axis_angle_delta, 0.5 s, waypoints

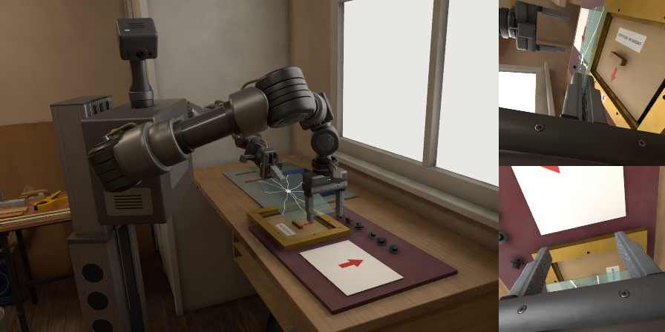R 533 -53 116, 0 0 -100, -90 -43 0, 80. L 418 190 138, 42 -86 -29, -12 26 -96, 2. Base. Camera 414 -1068 556, -7 96 -28, 100 6 -5

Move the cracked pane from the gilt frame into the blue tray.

right position: 0.0 0.0 0.0
left position: 2.3 18.0 -0.2; rotation: -0.31 0.04 0.95 0.8; gripper: 0.0
